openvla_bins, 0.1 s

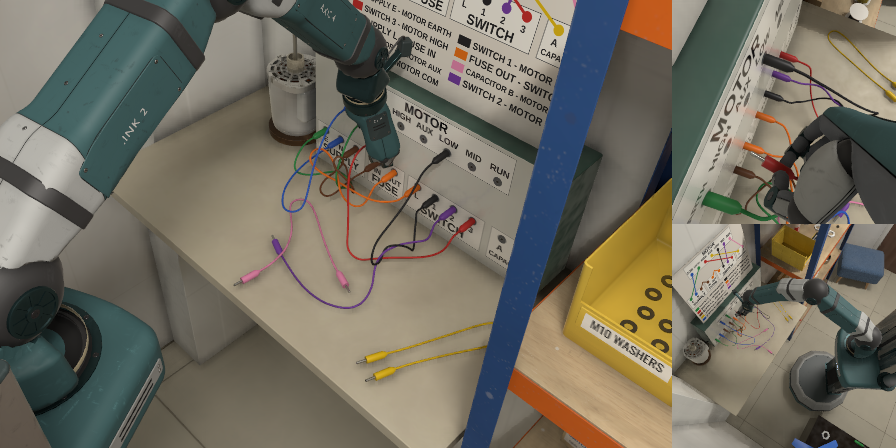R 59 -135 1210, -15 3 99, 39 92 3, 0, tips 18 36 106, 19 56 108, 6 45 63. Base. Camera 1717, 1 -72 -70

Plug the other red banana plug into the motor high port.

130 127 129 128 128 128 0 128 128 128 128 128 128 128 128 128 128 128 128
